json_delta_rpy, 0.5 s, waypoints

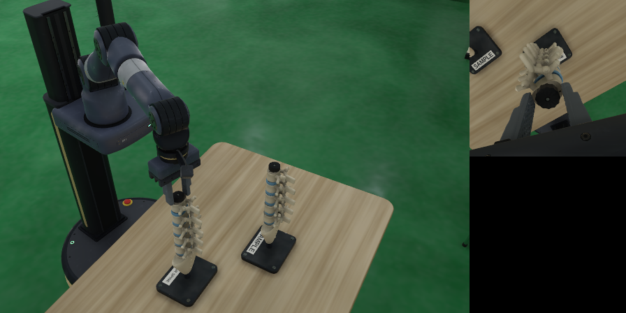R 647 -238 331, 0 0 -100, -15 -99 0, 38. Base. Camera 1244 -767 1089, -49 60 -63, 78 62 0

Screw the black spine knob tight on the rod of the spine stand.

{"arm": {"position": {"x": -0.3, "y": 0.0, "z": 4.7}, "rotation": {"roll": 0.1, "pitch": -0.4, "yaw": 45.8}}}
